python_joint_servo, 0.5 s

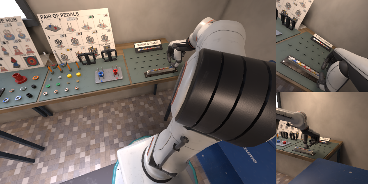R joints 45 -6 114 20 54 -68, 490 -289 51, 4 5 -100, 99 -15 4, 2, tips 24 49 154, 26 84 156, 9 62 105, -14 57 93, -31 55 84. Torso joints 251. Base. Camera 12 109 510, 59 -21 -78, -36 -93 -1
arm.servo_j([0.790, -0.113, 1.982, 0.345, 0.935, -1.189])
arm.gripper.move(0.002)
arm.move_thumb(0.024, 0.049, 0.154)
arm.move_index(0.026, 0.084, 0.156)
arm.move_middle(0.009, 0.062, 0.105)
arm.move_ring(-0.014, 0.057, 0.093)
arm.move_little(-0.031, 0.055, 0.084)
torso.move(0.251)
base.move(0.000, 0.000, 0.000)

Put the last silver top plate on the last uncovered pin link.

arm.servo_j([0.720, -0.113, 1.983, 0.254, 0.808, -0.893])
arm.gripper.move(0.009)
arm.move_thumb(0.024, 0.044, 0.154)
arm.move_index(0.025, 0.089, 0.156)
arm.move_middle(0.009, 0.062, 0.104)
arm.move_ring(-0.014, 0.057, 0.094)
arm.move_little(-0.029, 0.055, 0.084)
